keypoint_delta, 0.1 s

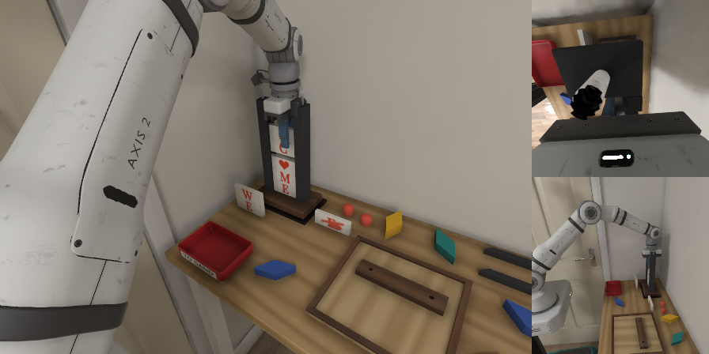R 26 331 676, 0 100 0, 62 0 78, 11. Base. Camera 526, -5 54 84, 100 8 0

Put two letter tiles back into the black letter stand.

R500512500507500509493500492 B500500500
